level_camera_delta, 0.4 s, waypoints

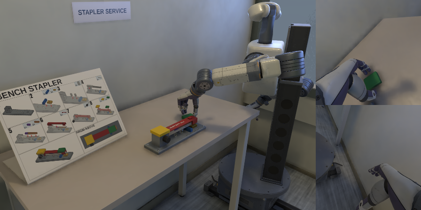R 710 878 1861, 0 100 0, -98 0 17, 96, tips 15 -12 123, 21 106 124, 4 106 125, -13 107 122, -28 104 102. L 148 513 1144, 0 100 -1, 57 0 -82, 54, tips 15 -12 124, 23 -83 126, 7 -80 125, -10 -40 66, -21 -39 60. Base. Camera 1339, 0 38 93, 100 0 0

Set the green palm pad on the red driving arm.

L500510500500500500487t500494500i500507500m500508500r500500500l500500500 B500500500
